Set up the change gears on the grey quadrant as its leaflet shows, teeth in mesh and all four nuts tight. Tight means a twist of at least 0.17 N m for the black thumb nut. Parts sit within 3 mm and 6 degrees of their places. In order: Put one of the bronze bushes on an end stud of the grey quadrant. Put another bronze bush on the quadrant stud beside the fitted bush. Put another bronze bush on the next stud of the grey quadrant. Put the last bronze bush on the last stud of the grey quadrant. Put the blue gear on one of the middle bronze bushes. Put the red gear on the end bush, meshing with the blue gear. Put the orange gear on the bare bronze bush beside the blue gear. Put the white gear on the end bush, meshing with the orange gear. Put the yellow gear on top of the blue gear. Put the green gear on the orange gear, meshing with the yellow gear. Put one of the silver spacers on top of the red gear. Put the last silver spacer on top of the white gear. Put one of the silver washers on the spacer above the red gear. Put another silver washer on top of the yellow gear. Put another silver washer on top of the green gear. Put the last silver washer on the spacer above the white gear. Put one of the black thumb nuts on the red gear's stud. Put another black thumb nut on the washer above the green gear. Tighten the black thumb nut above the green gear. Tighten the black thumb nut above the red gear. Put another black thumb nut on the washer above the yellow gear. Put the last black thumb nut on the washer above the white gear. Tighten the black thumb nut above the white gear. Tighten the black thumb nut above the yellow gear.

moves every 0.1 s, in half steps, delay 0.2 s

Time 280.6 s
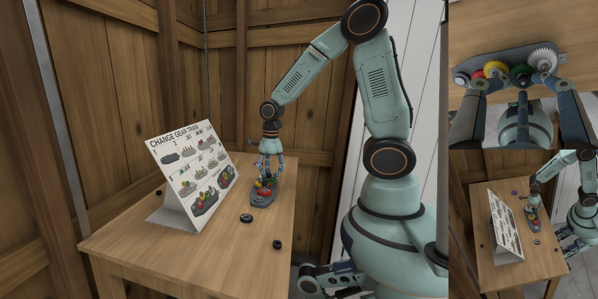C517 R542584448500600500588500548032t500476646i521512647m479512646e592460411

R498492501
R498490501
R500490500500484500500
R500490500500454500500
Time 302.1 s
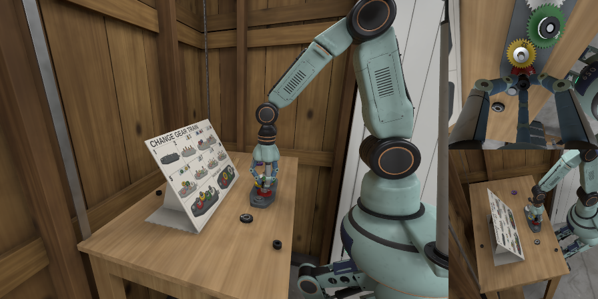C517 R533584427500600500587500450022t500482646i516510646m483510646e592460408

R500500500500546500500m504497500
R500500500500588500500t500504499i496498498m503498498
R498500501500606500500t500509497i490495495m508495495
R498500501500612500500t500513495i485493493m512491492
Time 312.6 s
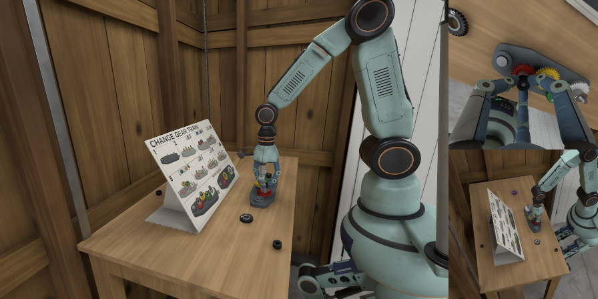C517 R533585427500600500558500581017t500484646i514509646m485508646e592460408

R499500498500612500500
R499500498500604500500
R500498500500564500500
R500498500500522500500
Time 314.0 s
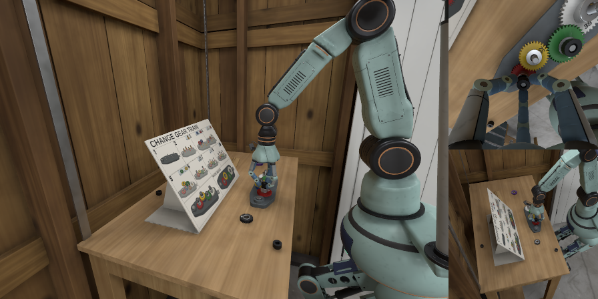C517 R533585427500600500600500493026t500479646i518511647m482510647e592460408

R500500500500492500500t500499500m499501500
R500500500500454500500
R500500500500412500500
R500500500500394500500
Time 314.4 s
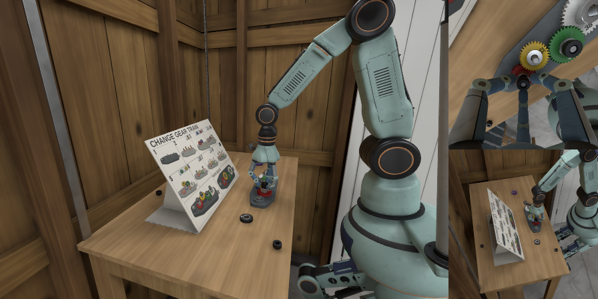C517 R533585427500600500600500500028t500478647i519511647m481511647e592460408

R500500500500390500500
R500500500500388500500
R500500500500390500500
R500500500500388500500
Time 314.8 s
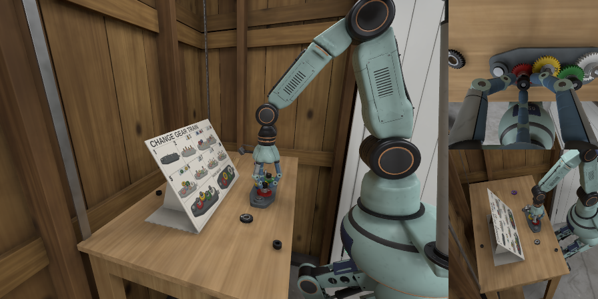C517 R533585427500600500563500577029t500478647i519511647m481511647e592460408

R500500500500388500500
R500500500500390500500
R498500501500390500500
R498500501500388500500
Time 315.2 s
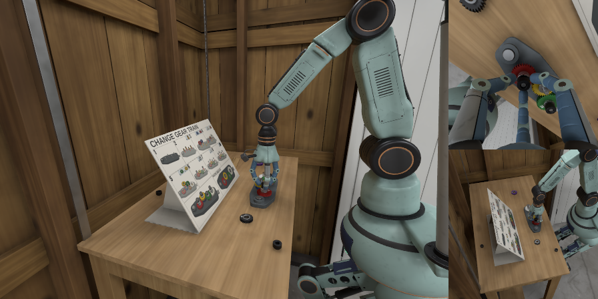C517 R533585427500600500485500599029t500478647i519511647m481511647e592460408

R500500500500390500500
R500500500500388500500
R500500500500388500500
R500500500500390500500
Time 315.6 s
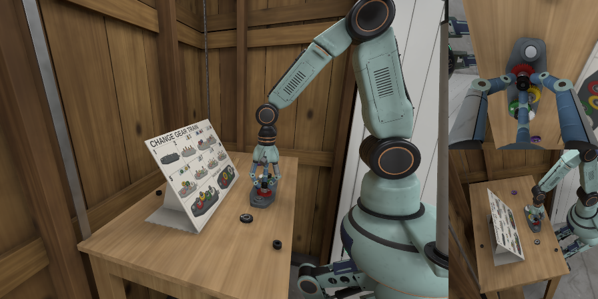C517 R533585427500600500417500555029t500478647i519511647m481511647e592460408

R500500500500390500500
R500500500502388499500
R500500500502388499500
R500500500500388500500
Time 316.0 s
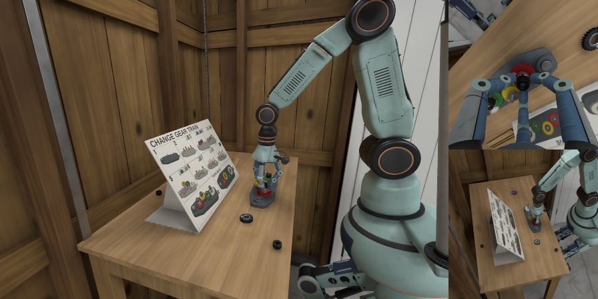C517 R533585427500600500403500476029t500478647i519511647m481511647e592460408

R500500500500390500500
R500500500500388500500
R500500500500388500500
R500500500500390500500
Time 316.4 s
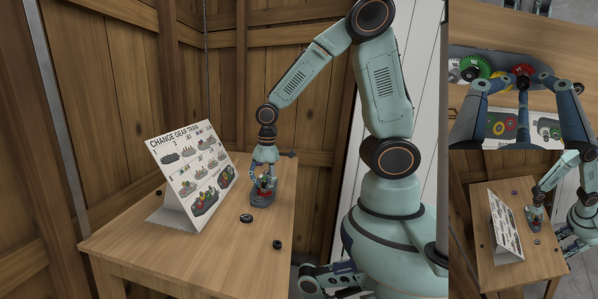C517 R533585427500600500444500417029t500478647i519511647m481511647e592460408

R500500500502388499500
R500500500502388499500
R500500500500388500500
R500500500500388500500
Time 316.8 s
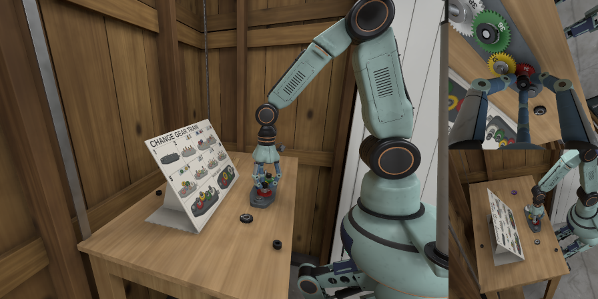C517 R533585427500600500533500406029t500478647i519511647m481511647e592460408

R500500500500396500500
R500500500500436500500
R500500500500478500500
hold
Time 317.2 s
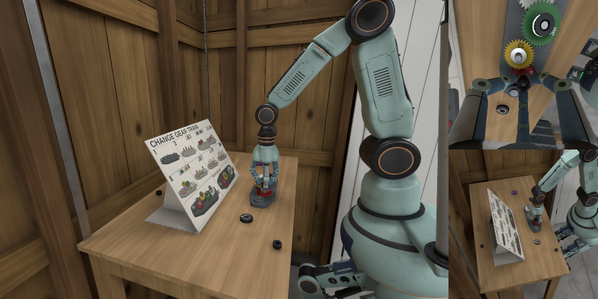C517 R533585427500600500586500449029t500478647i519511647m481511647e592460408

hold
Rt500505500i495497500m505497500
hold
Rt500505500i495497500
Rt500505500i499499500m505497500
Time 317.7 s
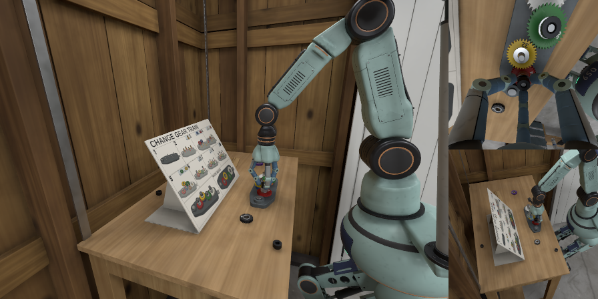C517 R533585427500600500587500450022t500481647i517510647m484510647e592460408

Rt500501500i497498499m502498499
Rt500507496i489494494m510494494
Rt500512494i482490490m516491490
R500500500t500512494
R500498500500522500500
R500498500500564500500i484491491
R500498500500594500500
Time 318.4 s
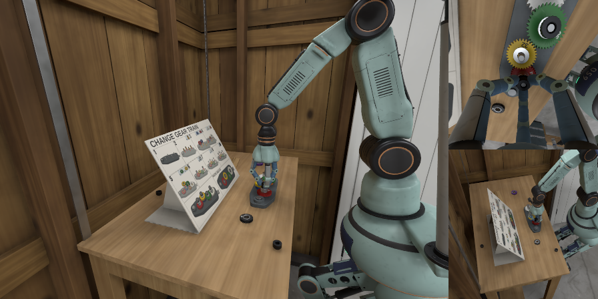C517 R533585427500600500586500448017t500484646i515508647m486508646e592460408

R500498500500602500500t500512494i483491490m515491491
R500500500500604500500t500514493i481490489m517489490
R500500500500606500500t500515492i479489487m519488488
R500498500500604500500t500516491i478488486m520488487
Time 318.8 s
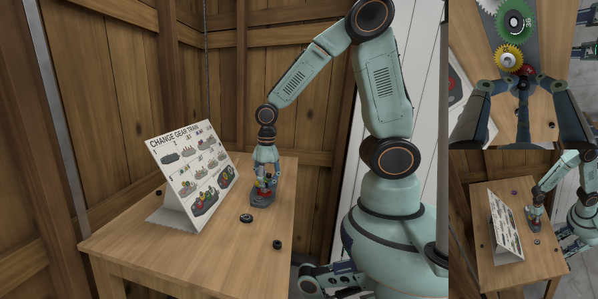C517 R533585427500600500534500406017t500484646i515508647m486508646e592460408

R500498500500604500500
R500498500500604500500
R502498499500604500500
R499498498500604500500
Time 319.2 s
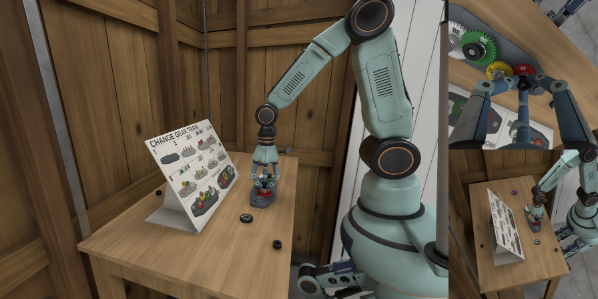C517 R533585427500600500458500409016t500484646i515508646m487508646e591460408

R499498498500604500500
R500498500500604500500
R500498500500604500500
R499498498500604500500
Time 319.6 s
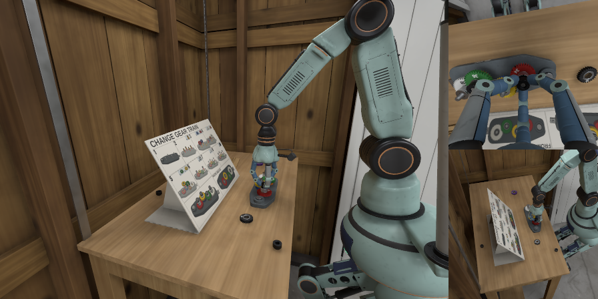C517 R533585427500600500406500465016t500484646i514508646m486508646e591460408

R499498498500604500500
R499498498500604500500
R500498500500604500500
R500498500501606502500
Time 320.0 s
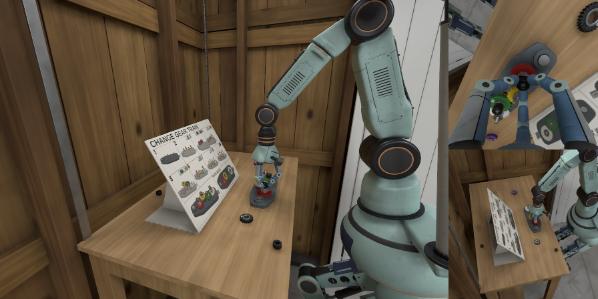C517 R533585427501600500408500540016t500484646i514508646m486508646e591460408

R499498498501606502500
R499498498500604500500t500514493i481491489m517489489
R499498498500604500500t500515492i479491488m519487488
R499498498500580500500t500516492i477491487m519485487
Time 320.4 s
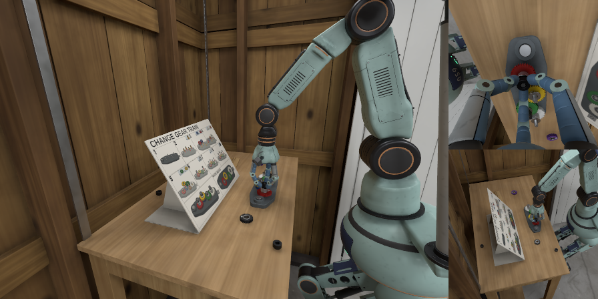C517 R533585427500600500464500593016t500484646i515507646m487509646e591460408

R497498499500542500500m518484487
Rt500514493i478495488m515482488
Rt500516492i476496487m516480486
hold
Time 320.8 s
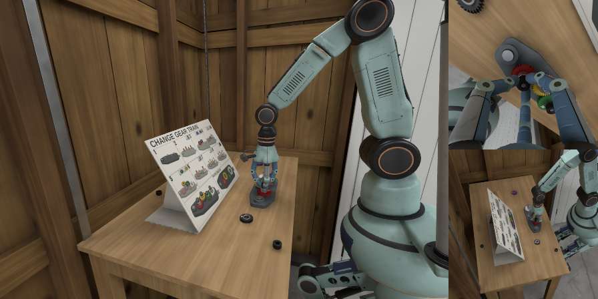C517 R533585427501600500510500600016t500484646i515504646m488512646e591460408

R500498500500518500500i476497487m516479486
R500498500500552500500i475498487m516478486
R502498499501558502500
R500498500501532502500i475499487m515477486
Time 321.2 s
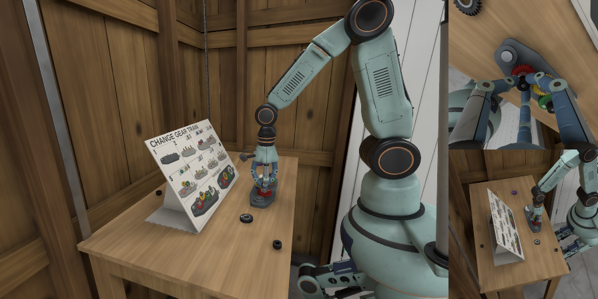C517 R533585427501600500519500598017t500484646i515504646m488512646e591460408

hold
hold
R500500500500536500500i474498487m515477486
R500500500500566500500
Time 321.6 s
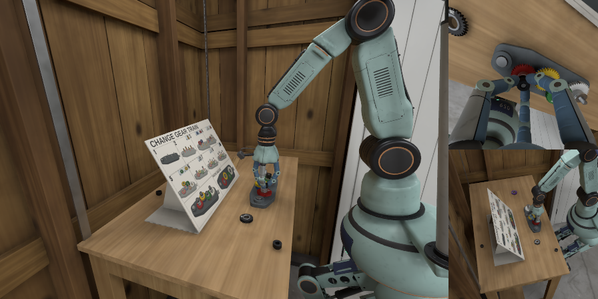C517 R533585427500600501539499592016t500484646i515506646m487511646e592460408

R500498500500550500500
Ri475499487m515476485
Ri476501488m515475485
hold
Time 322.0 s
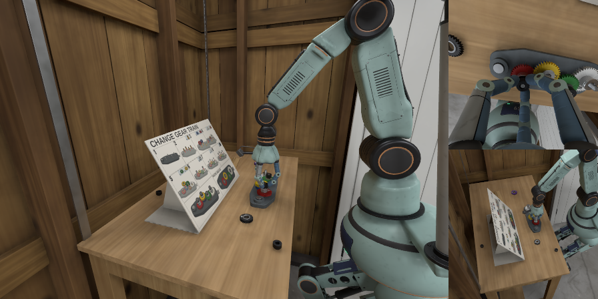C517 R533585427500600501566499575016t500484646i513505646m487512647e591460408

R502500496500508500500m514474485
R502500496498536501500i476502489
R503500498498560501500
R502500496499546498500
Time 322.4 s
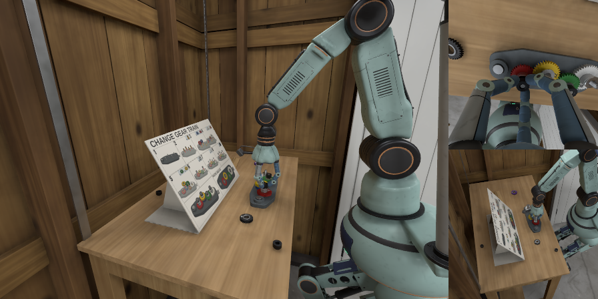C517 R533585427500600501570500572016t500484646i514505646m487512647e592460408

R502500496500520500500
R499500496500506500500t501517491i479496489
Ri487490491
Rt500518490i497485496
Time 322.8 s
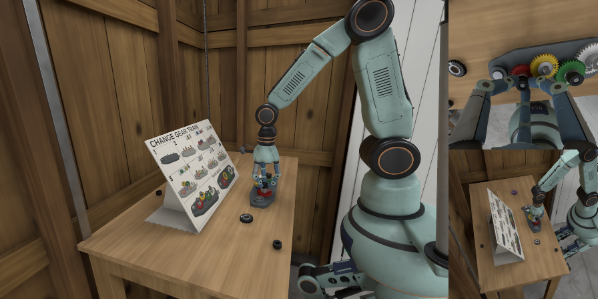C517 R534585427500600500586500551016t500483646i503516644m489511646e592460408

Rt500513493i497490497m513494493
Rt500503499i499496499m499505503
Rt500497501i501499500m492509506
Rt500495501i503500500m490510506
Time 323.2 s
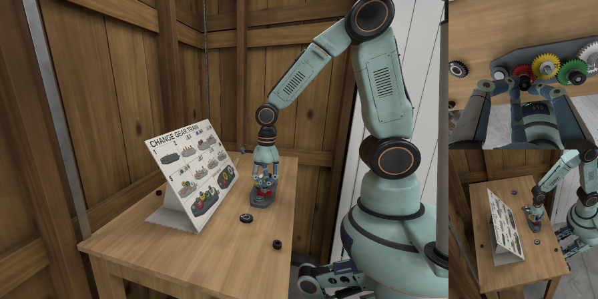C517 R533585426500600500586500551016t500485645i499519643m490489639e592460408

Rt500494500i504501500m489510505
R501500502
Rt500498500i503500500m498508501
Ri508498501m501508501
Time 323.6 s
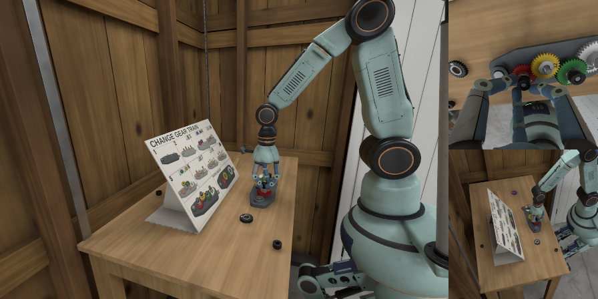C517 R533585427500600500586500551025t500479646i503520643m480498644e592460408

R500500500500492500500i511496503m501509502
R500500500500458500500t500499500i511496503m500507501
R500500500500420500500i509495502m500505501
R500500500500400500500i506496502
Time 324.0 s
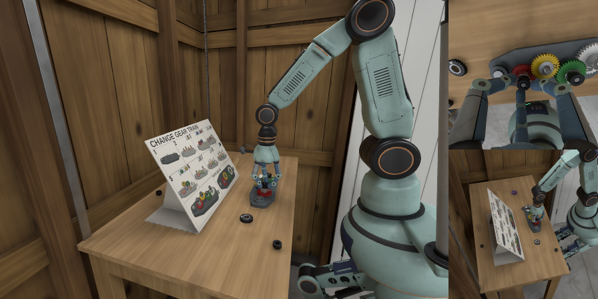C517 R533585427500600500579500561026t500479646i512516645m481508646e592460408

R500500500500398500500i504497501m500502501
R500500500500400500500
R500500500500398500500i501499500
R500500500500398500500i501499500
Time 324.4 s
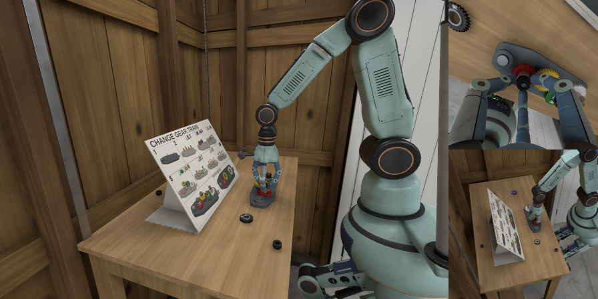C517 R533585427500600500516500599028t500478646i518512646m480511647e592460408

R500500500500398500500
R500500500500398500500
R500500500500404500500
R500500500500442500500
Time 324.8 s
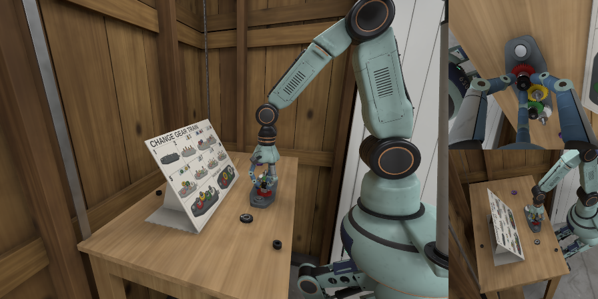C517 R533585427500600500451500587029t500478646i519511646m480511647e592460408

R500500500500478500500
hold
hold
Rt500504501i496498500m505497500
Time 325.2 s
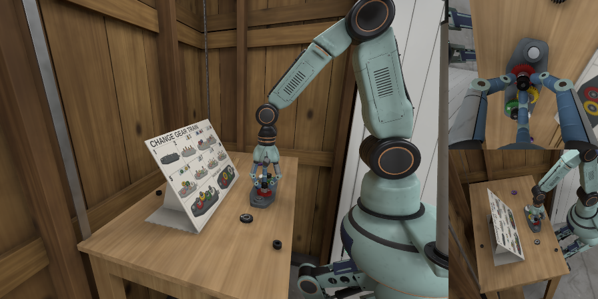C517 R533585427500600500423500564029t500478646i519511646m480511647e592460408

hold
Rt500504500i496498500
Rt500506500i496498500
R500500500500506500500t500504500i496497500m501500499
R500500500500534500500t500504498i495497498m507496497
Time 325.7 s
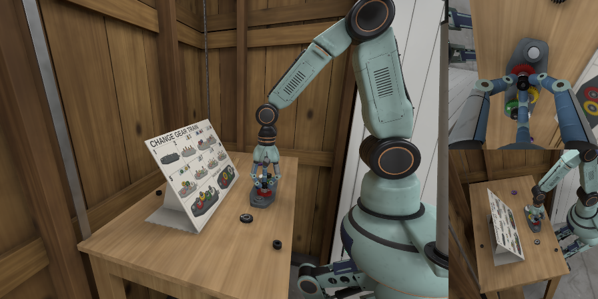C517 R533585427500600500423500564021t500481647i516509647m484509647e592460408

R500500500500562500500t500510494i488493492m515492492
R500500500500576500500t500513492i483491489m518489489
R500500500500574500500t500511494i484494491m515489491
R497498499500546500500m512487492
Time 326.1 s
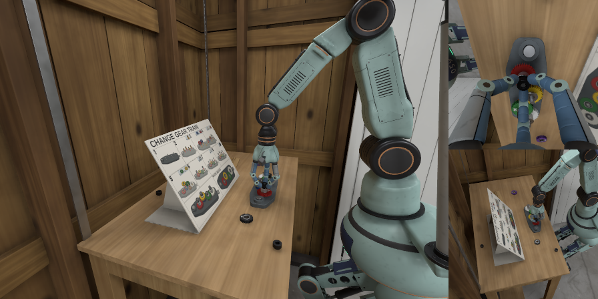C517 R533585427500600500447500585018t500484646i515507646m486510646e592460408

R497498499t500512494i480497490m512484491
Rt500514493i479497489m514482489
Rt500516492i477497488m516480487
R500498500500506500500m516479487
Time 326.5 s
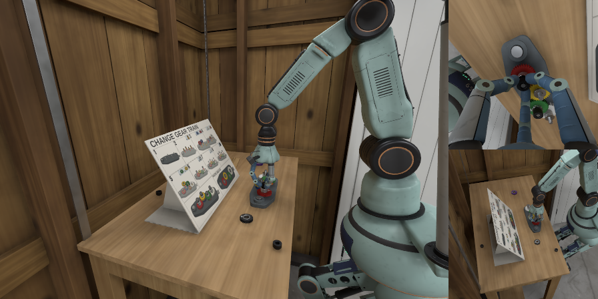C517 R533585427500600500472500596017t500484646i515504645m488512646e591460408

R500498500500536500500i477498489
R500498500500560500500i477499489m515478487
R503498501500546500500
Ri477502489m513475486
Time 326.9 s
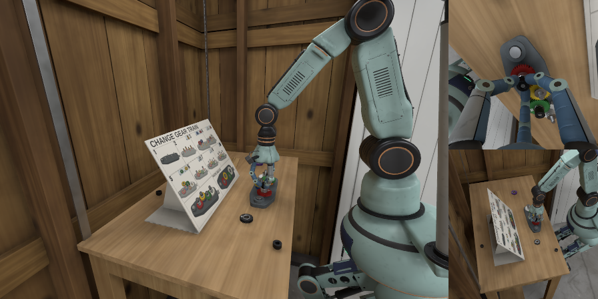C517 R533585427500600500489500599016t500484646i514503645m488513646e591460408

Ri476504489m512473486
R503498501500502500500
Rt501516492i475506489m511471486
hold
R503498501500508500500
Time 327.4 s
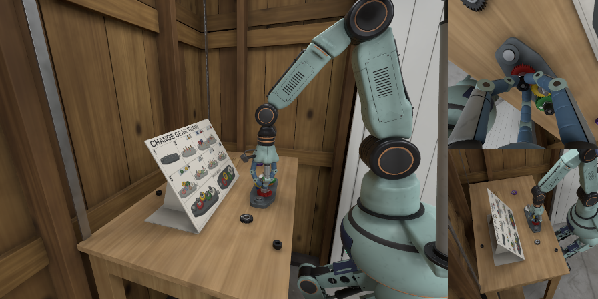C517 R533585427500600500503500600016t500484646i515502645m489514646e591460408

R503498501500544500500
R503498501500574500500
R505500497500558500500t501517491i479502489
R502500496t501517491i484494490
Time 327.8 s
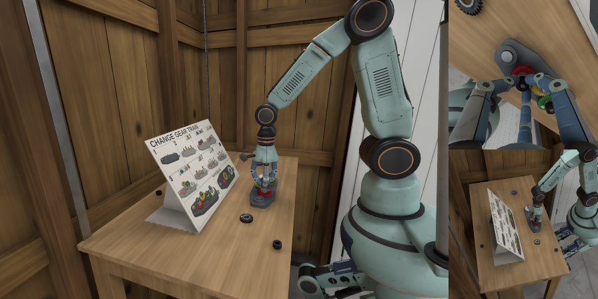C517 R533585427500600500524500597016t500483646i510509645m489513646e591460408

Rt501517491i496488496
Rt500517490i506486501m516490489
R499500503500500500500t500515493i502486500m516505495
Rt500510495i507489502m510508498
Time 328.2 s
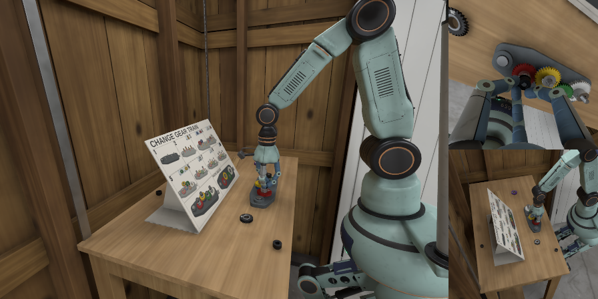C517 R533585426500600500541500591014t500486645i492514636m490489639e592460408

Rt500500499i516495507m499514504
Rt500493501i525499510m490519507
Rt500491501i528501511m488520508
Rt500492501i531502511m487519507
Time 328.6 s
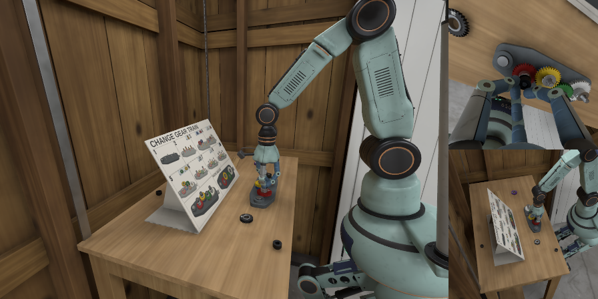C517 R534585426501600500541500591014t500484646i493513637m490491639e592460408

R492504503t500496500i533502510m493512503
Rt500499500i536502511m499504501
Rt500501500i528500506
R500498500i501498500
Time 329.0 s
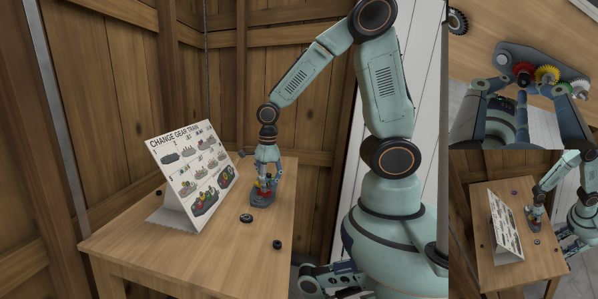C517 R533584427500600500541500591033t500476647i518514646m478513647e592460408

R502494499i490497498m501499499
R500484500i487497498
R500474500i491498498
R500470500
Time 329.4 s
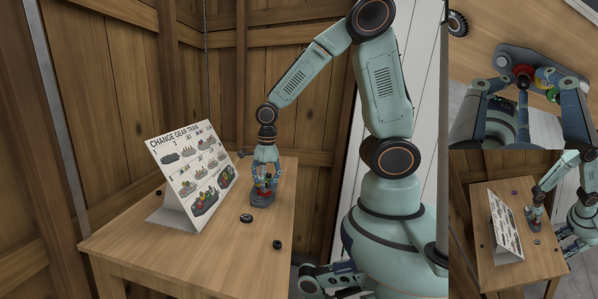C517 R533584427500600500541500591035t500477647i526513648m480512647e593460408

R500472500
R500482500
hold
hold
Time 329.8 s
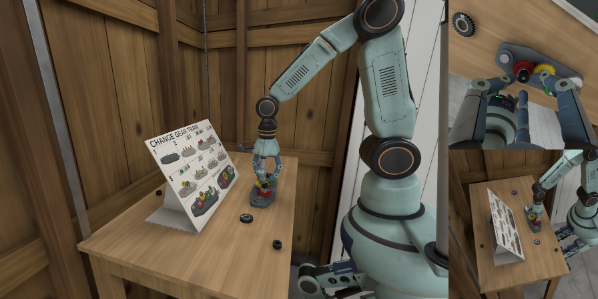C517 R533578427500600500541500591031t500477647i520512647m480512646e596459407

hold
hold
hold
R500502500
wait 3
